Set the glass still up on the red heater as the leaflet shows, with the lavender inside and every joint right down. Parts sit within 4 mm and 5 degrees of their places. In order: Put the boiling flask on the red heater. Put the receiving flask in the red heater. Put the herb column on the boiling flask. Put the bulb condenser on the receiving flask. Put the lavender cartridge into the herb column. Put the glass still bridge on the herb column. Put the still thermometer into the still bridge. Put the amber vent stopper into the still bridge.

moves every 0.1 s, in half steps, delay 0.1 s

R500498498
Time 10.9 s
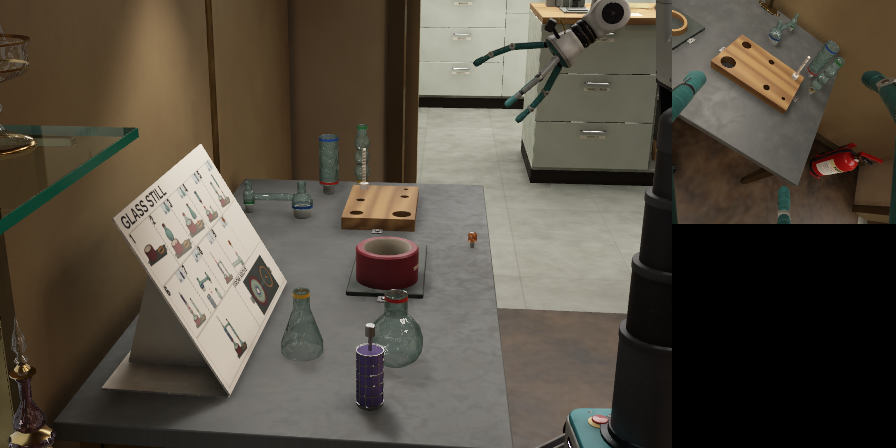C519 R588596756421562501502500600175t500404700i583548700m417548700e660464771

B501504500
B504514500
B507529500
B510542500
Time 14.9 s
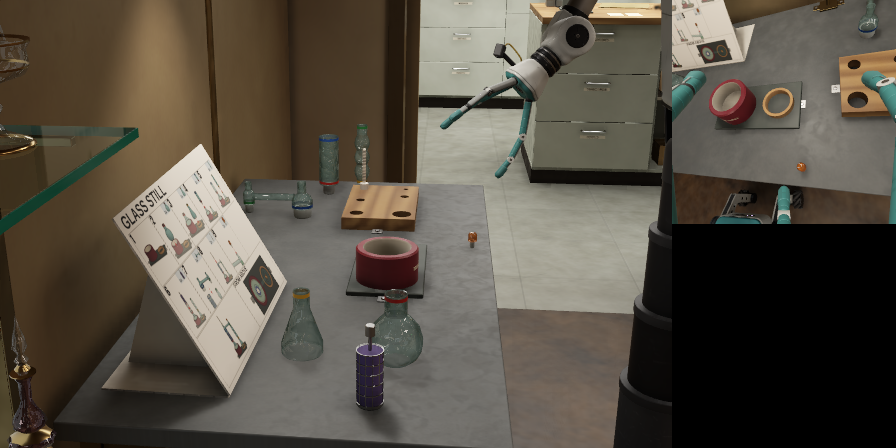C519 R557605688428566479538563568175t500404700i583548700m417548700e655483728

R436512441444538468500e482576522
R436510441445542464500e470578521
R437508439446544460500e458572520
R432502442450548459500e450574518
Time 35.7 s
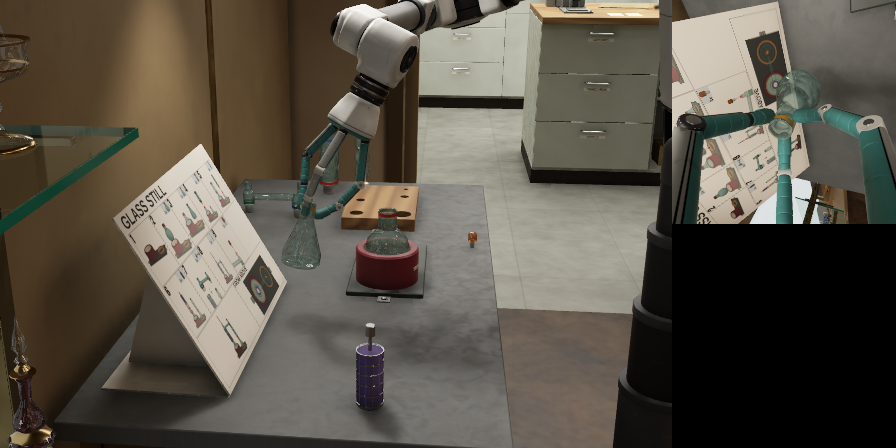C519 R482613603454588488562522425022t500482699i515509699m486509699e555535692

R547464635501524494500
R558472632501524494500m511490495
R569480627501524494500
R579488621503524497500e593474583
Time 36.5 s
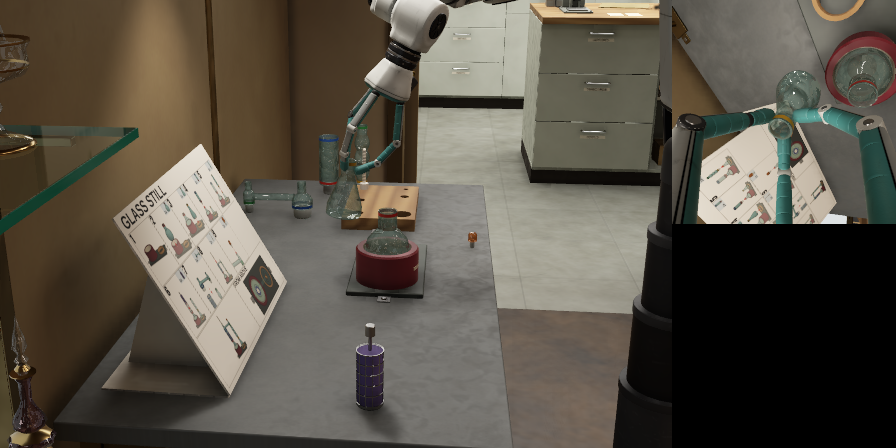C519 R500606645457590501542520412022t500482699i515509699m486509699e580527719

R594552595501522494500
R579572579501522494500
R561588561501522494500i491496498
R538586536501518496500
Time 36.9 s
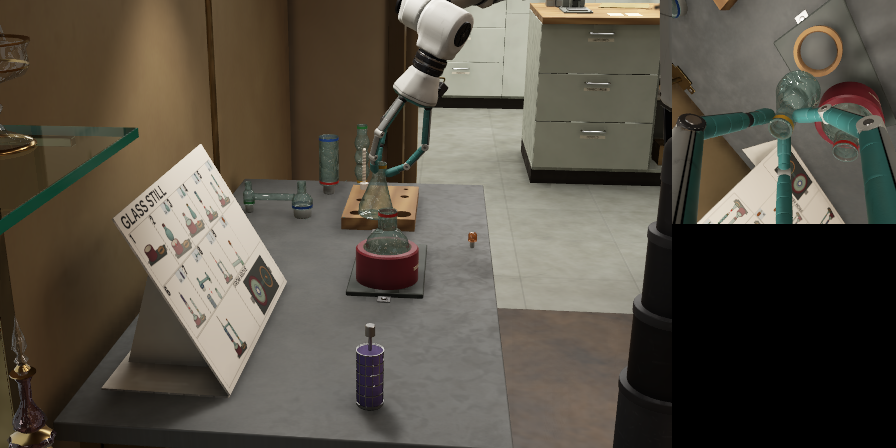C519 R516613663461592506530519407022t500482699i515509699m486509699e596526727

R522572520501512496500
R511544507
R506522501
hold
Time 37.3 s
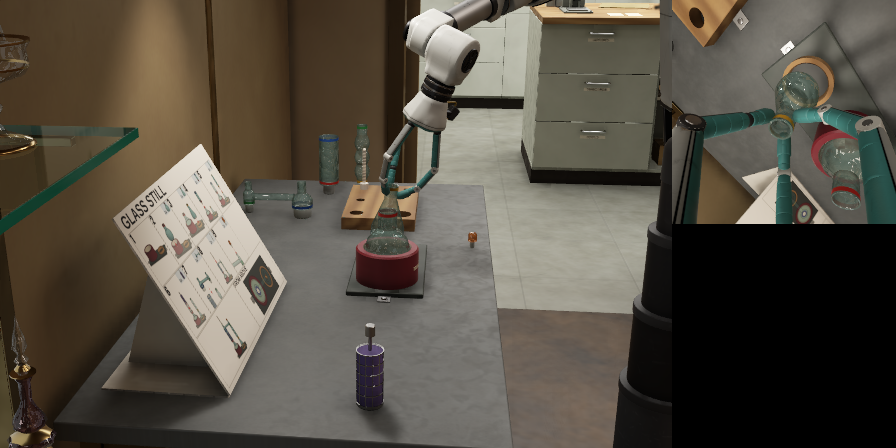C519 R521626668463593510523519405022t500482699i514509699m486509699e598529728

hold
hold
hold
R499506498498500491500e490494498
R497516497494502482500
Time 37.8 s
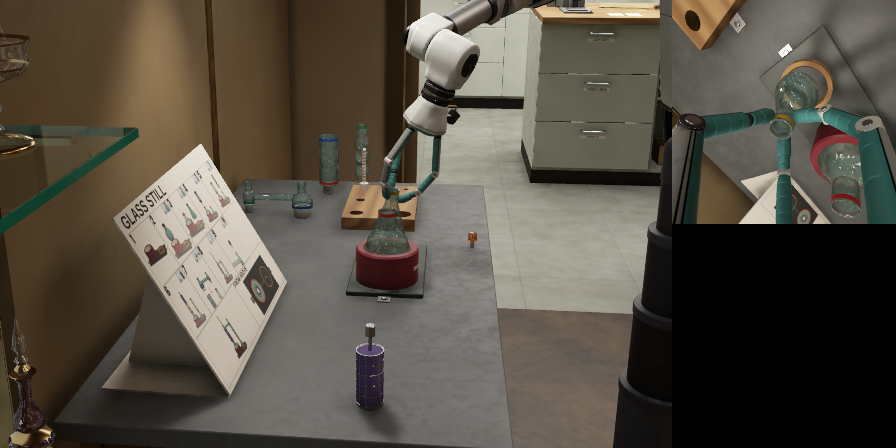C519 R521627668464593510523519405022t500482699i514509699m486509699e598530727

R495524497494502482500
R497528497
R501526496
R503522497
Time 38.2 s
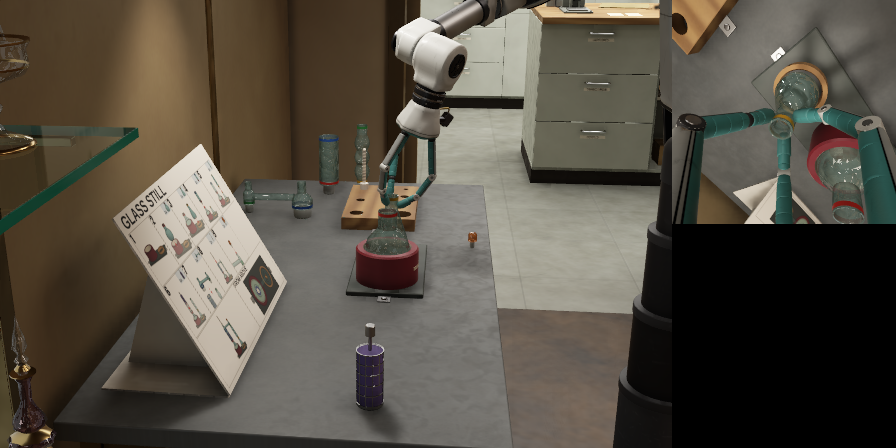C519 R521631668471596508523515404022t500482699i514509699m486509699e595530726

R503514497
hold
hold
R502498499i492495497m511489495
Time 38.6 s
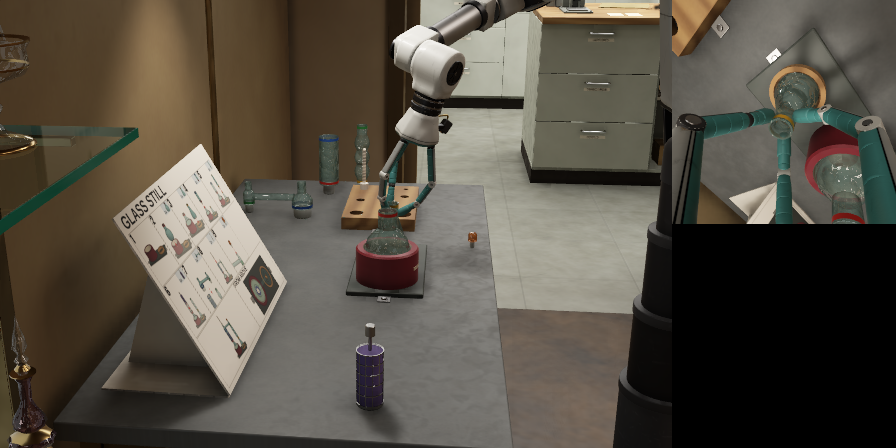C519 R521634668472596507523514404022t500482699i514509699m486509699e594531726

hold
hold
Rt500505499i496498499m506495498
Rt500501500i500501500m500501500
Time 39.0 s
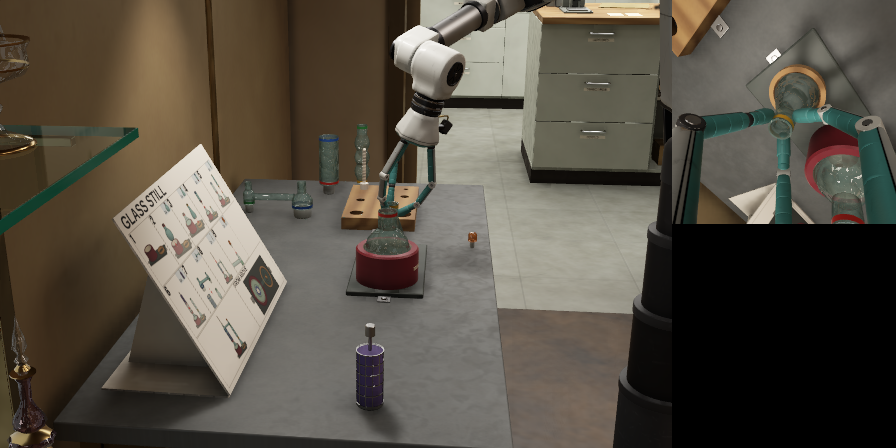C519 R521634668472596507523514404022t500482699i515509699m485508699e594531726

Rt500499500i501501500m499501500
Rt500498500i502501500m499501500
Rt500498500i502501500m499500500
Rt500497500i502501500m498501500
Rt500499500i502501500
Rt500499500i502501500m498501500
Rt500499500i502501500m498501500
hold
R502486499t500494500i505502500m495503500
R502464499t500489500i510505500m490505500
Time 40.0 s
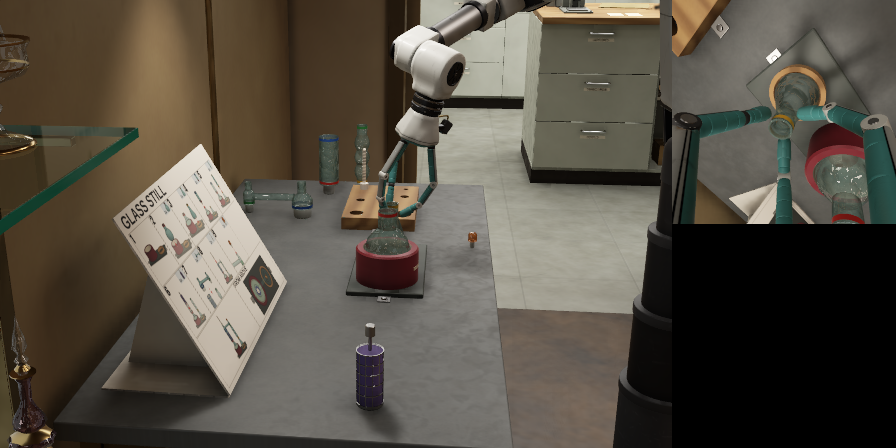C519 R521634668472596507523514404032t500477699i519512699m481511699e594531726

R497442514501504502500t500485500i513507500m487507500
R491426537503508505500t500484500i514508500m486508500
R481428569505514505500m490506500
R473440600506516508500t500495500
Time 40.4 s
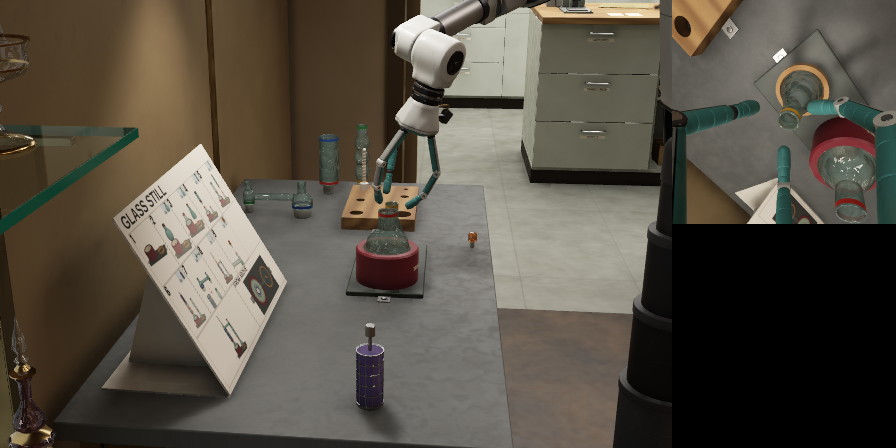C519 R520629669471596508523515404058t500464699i530518700m470517699e596529727

R468460622506518508500i502501500
R465476633506518510500
R462488637506518510500
R461494639506518510500
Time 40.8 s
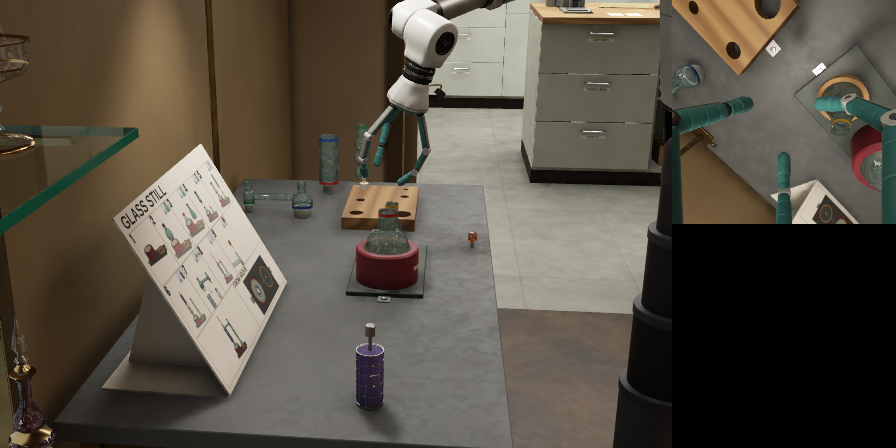C519 R515620687468594514513519403075t500456699i538522699m462522699e604524730

R461494639506518510500
R463494639508518510500
R463492639507518512500e519484507
R461492639507518512500
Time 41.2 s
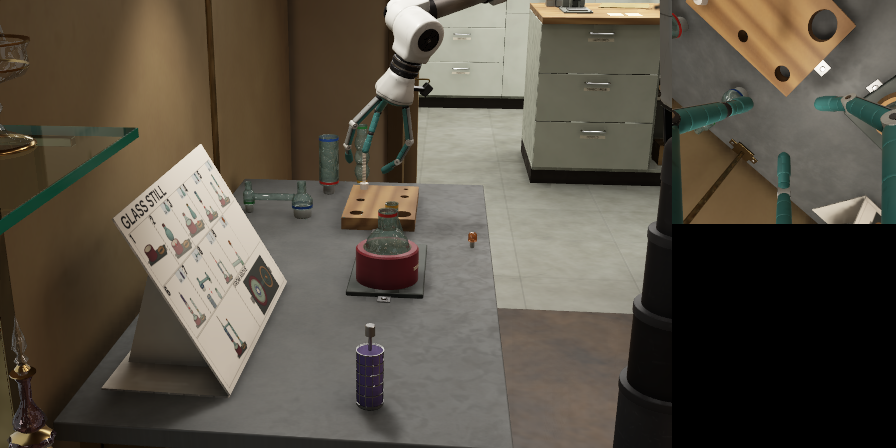C519 R509619710466592519502521402075t500456699i538522699m462522699e609522732

R461490639507518512500
R461490639506518510500
R462488637506518510500
R462488637506518510500
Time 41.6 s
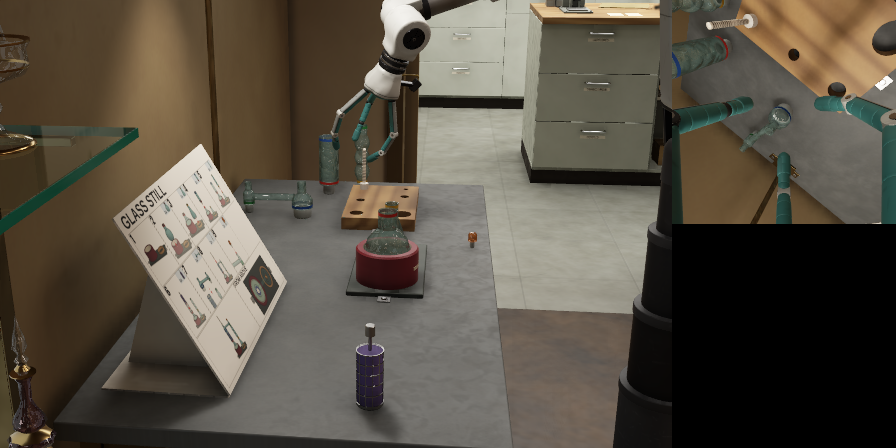C519 R502618732463589526491524403075t500456699i538522699m462522699e610521733

R462486637508518510500
R463486639508518510500
R462486635508518510500
R464488629507518512500
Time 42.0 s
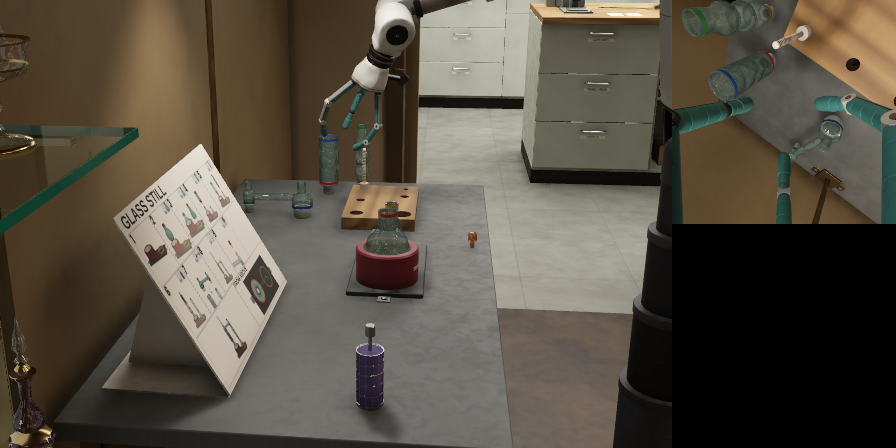C519 R496617752462587531482526405075t500456699i538522699m462522699e608522732

R470488612506516510500
R476490589504512507500
R485490560505508505500
hold
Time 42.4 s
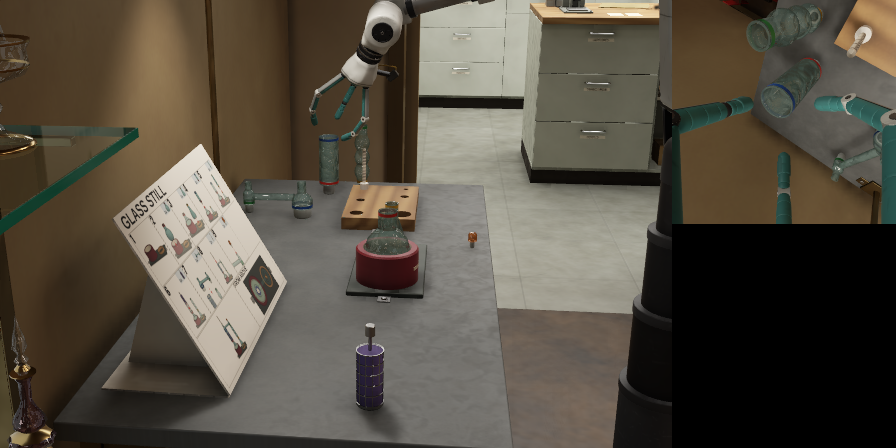C519 R490616774461584538472528408075t500456699i538522699m462522699e603524730

R499494512
hold
hold
hold
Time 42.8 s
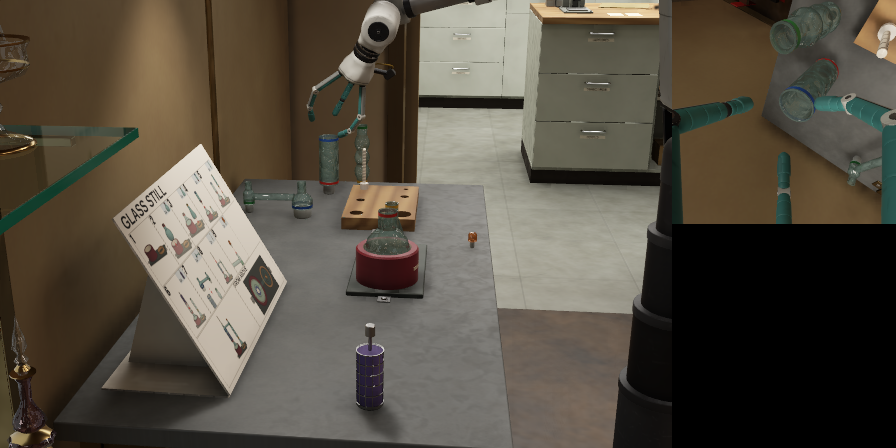C519 R489615778460583540470529409075t500456699i538522699m462522699e601525729

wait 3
R501494494
hold
hold
R503496497
